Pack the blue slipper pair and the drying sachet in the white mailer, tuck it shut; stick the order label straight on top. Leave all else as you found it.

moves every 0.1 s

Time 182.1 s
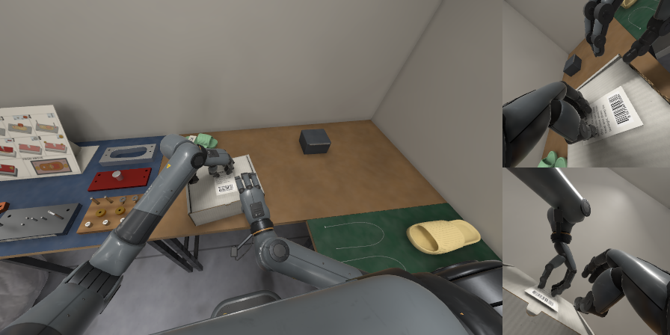C550 R493623331474547585486412545040t517518623i526575624m506575624r485575621e592613247 L470633354497599516412505452023t517473624i525433625m506433624r486433621e416610259 E488550

R541495523 Lt503506501
R539495527t500497500i500503500m500504500r500503500e529475509
R538496531t500495500i500505500m500505500r500505500e525476512
R536497534
R534498533499500500500 Lt503506500
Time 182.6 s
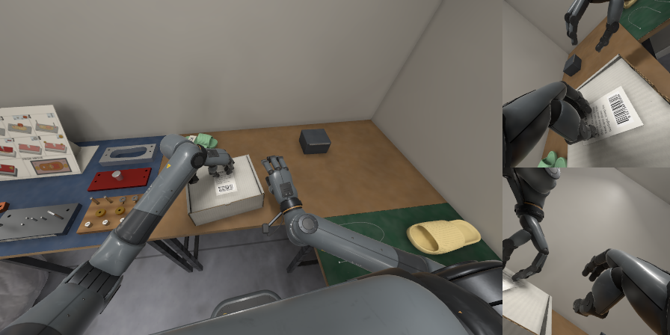C550 R512621345474546585487411545048t517515623i526579624m506579624r484579621e606600251 L470633354497599516412505452023t517473624i525433625m506433624r486433621e416610259 E488550

R531498531
R524499524500500499500
R515499516
R507500508 Lt501500501i500502500
R502500503 Lt501495499i500504499m500501499
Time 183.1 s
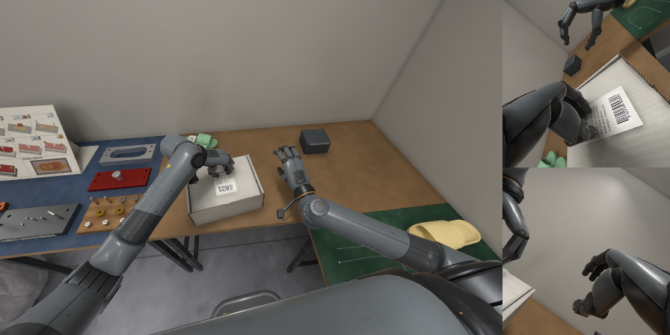C550 R523620356474547584486412545049t517514623i527580624m506580624r484580621e611594255 L470634354497599516412505452023t517473623i525434625m506433624r486433621e416611258 E488550

Lt501491498i500506498m500503499
hold
Lt501494499i500502500m500501500
L501508498t501496500
L502508495t501504502i500495502m500498501
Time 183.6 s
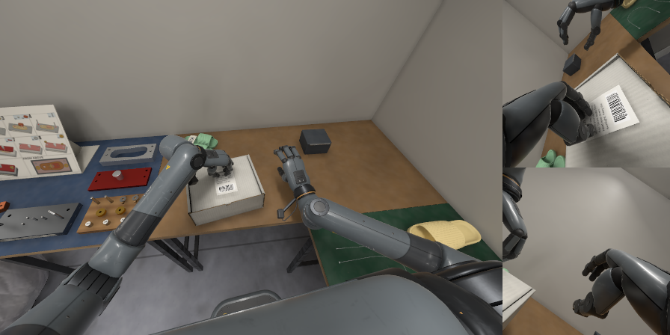C550 R523619356474547585486412545049t517514623i527580624m506580624r484580621e611594255 L470634353497599516412505452015t515469622i525439623m506436624r486433621e416611258 E488550

L500501502500500500500t502505502i501493502m500498501
Lt503506502i501492502
Lt503506502i501494501
hold
R499500500 Li500500499
L499504498i500502499
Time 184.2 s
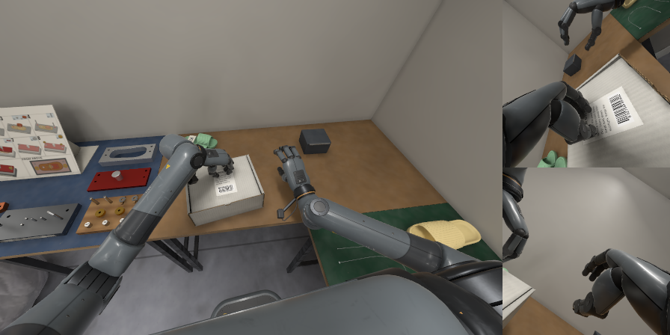C551 R523620356474547585486412545049t517514623i527580624m506580624r484580621e611594254 L470633354497599516412505452024t517473624i526431625m506434624r486433621e415610258 E488550

L501506490
L503508483499500500500
L504508482i500501500
L504509484t503504500
L504509485
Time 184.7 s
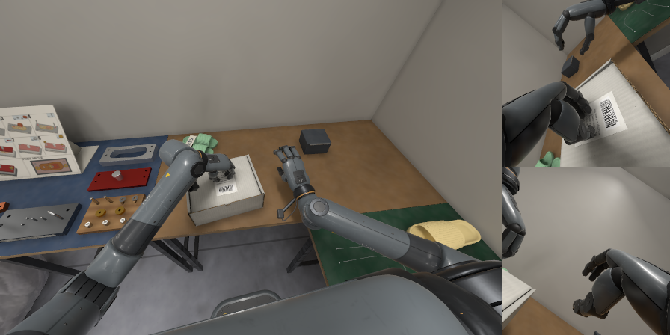C550 R523620356474547585486412545049t517514623i527580624m506580624r484580621e611594255 L471634348496599517412505452023t514473624i525433624m506434624r486433621e415613254 E488550

L504509485498499499500t505503500
L504509485
L504509485t506503501
L504509485t506503501
L503509486t506502501
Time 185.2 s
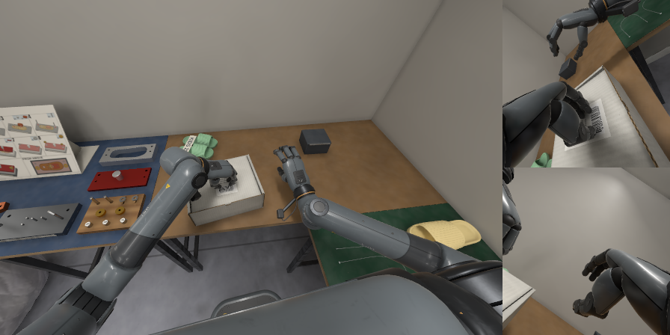C550 R523620356474547585486412545049t517514623i527580624m506580624r484580621e611594254 L474634341497599516413505452023t515474623i525434624m506434624r486433621e414615249 E488550

L503509488
L502509491t507502502i500500501
L501509494
hold
R501500501 Lt507503501
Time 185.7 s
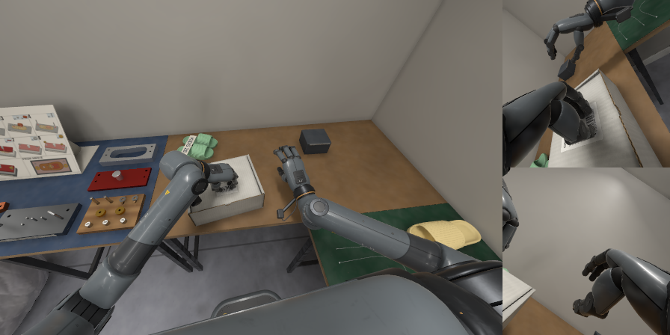C550 R523620356474547585486412545049t517514623i527580624m506580624r484580621e611594254 L475634338496599516413505451022t516472624i525434625m506434624r486433621e414615246 E488550

hold
R499500501 L500510497
L501509495t507503501
L501508493
L501508492t507503501i500499499
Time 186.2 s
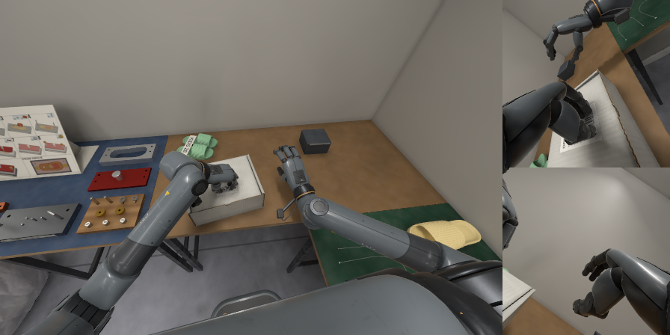C551 R523619356474547585486412545049t517514623i527580624m506580624r484580621e611594254 L475634337496599516413505452022t517473624i525434625m506434624r486433621e414615246 E488550

L501508494
L500508499t506504501
L498507506
L496507512
R500501501 L495506517t502503500i500501500
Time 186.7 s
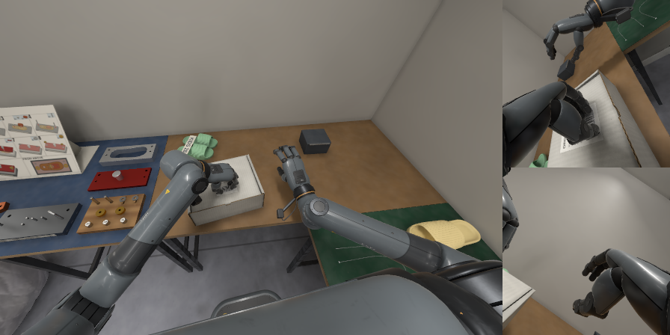C550 R523619356474547585486412545049t517514623i527580624m506580624r484580621e611594255 L475634338497599515413504451025t524475624i525433624m506434624r486433621e414615248 E488550

L494506520t497501500
L493505522t494500500
L492504521t493499500
L493504520t493499500
L494504518
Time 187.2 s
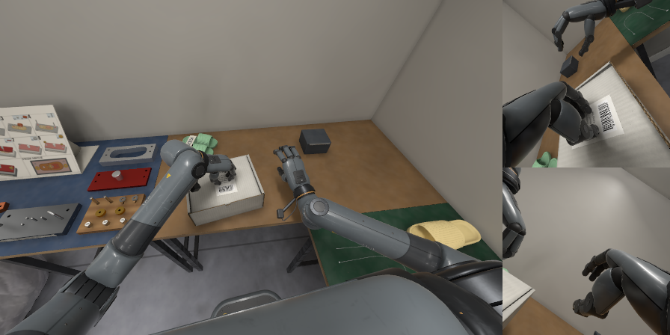C550 R523619356474547585486412545049t517514623i527580624m506580624r484580621e611594255 L472634348497599514413504451024t521475624i525434624m506434624r486433621e415612255 E488550

L494504518t495499500
L494504518t495499500
L494504518
L494504518t496500500
L494504517
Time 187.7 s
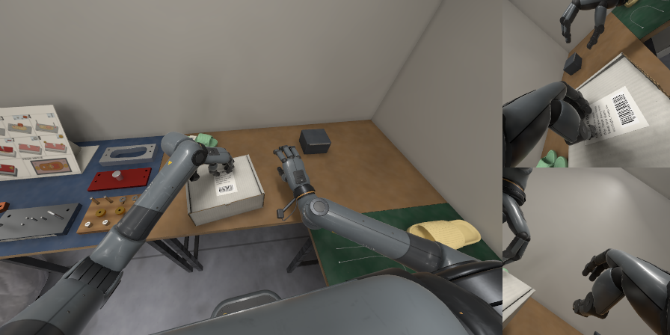C550 R523619356474547585486412545049t517514623i527580624m506580624r484580621e611594255 L470633356497599515413504451022t517472624i525434624m506434624r486433621e416609261 E488550

L495505514
L496505511
hold
L498505503t499502500
hold
hold
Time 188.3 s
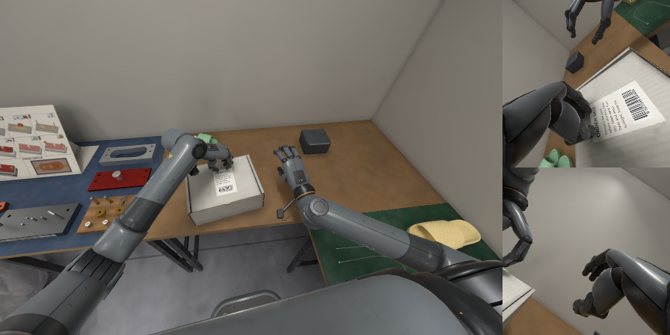C550 R523619356474547585486412545049t517514623i527580624m506580624r484580621e611594255 L469633360497599515413505451022t516473623i525434624m506434624r486433621e416607264 E488550

L498500502t499506500i500496500m500496500r500496500
L497494501t500512500i501491500m500491500r499492500
L491484496
L483477488t501502500i500498500m500498500r500498500
L471476478t501502500i500496500m500496500r500496500
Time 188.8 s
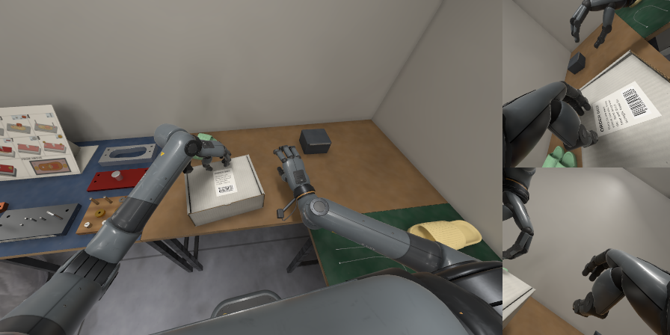C551 R523620356474547584486412545049t517514623i527580624m506580624r484580621e611594254 L465627358497599515413505451041t516483623i526426624m506426624r485426621e413607262 E488550

L461477471t501504500i501494500m500494500r499494500
L454479467
L453480467
L454481467
L458483470e483498472
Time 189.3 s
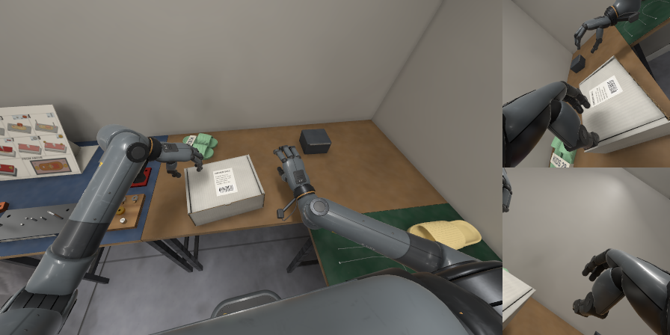C551 R523619356474547584486412545049t517514623i527580624m506580624r484580621e611594254 L442616341497599516413505451050t517487623i527420624m506420624r484420621e399606246 E488550

L468487477
R501500500 L480491485
L490496493499500500500
hold
L500500500
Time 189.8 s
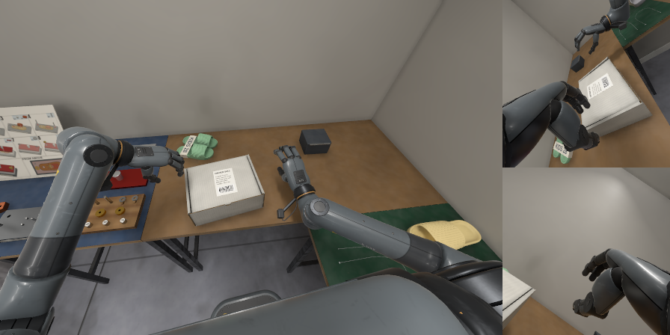C551 R523620356474547585486412545049t517514623i527580624m506580624r484580621e611594254 L432612334497599515413505452050t517487623i527420624m506420624r484420621e396606240 E488550

hold
L499500499
hold
L500500500
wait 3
R499500500
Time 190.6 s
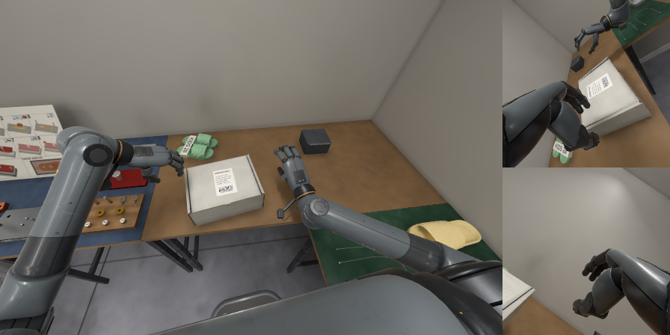C551 R523620356474547585486412545049t517514623i527580624m506580624r484580621e611594254 L432612334497599515413505451050t517487623i527420624m506420624r484420621e396605240 E488550

hold
hold
hold
hold
hold
